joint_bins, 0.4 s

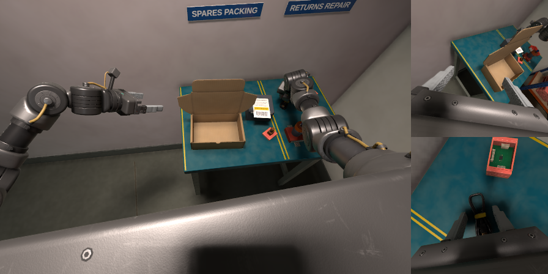R joints 39 21 -4 41 -4 -63 -136, 662 -538 26, 26 -33 -91, -74 -67 4, 58. L joints 45 37 -45 103 -57 -18 -102, 583 120 227, 41 -66 -63, -76 -63 17, 110. Torso joints 863. Base. Camera 116 -11 741, 48 -8 -87, -17 -99 0

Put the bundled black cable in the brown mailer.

131 128 126 120 129 135 128 134 128 128 128 128 128 128 128 255 128 128 128 128
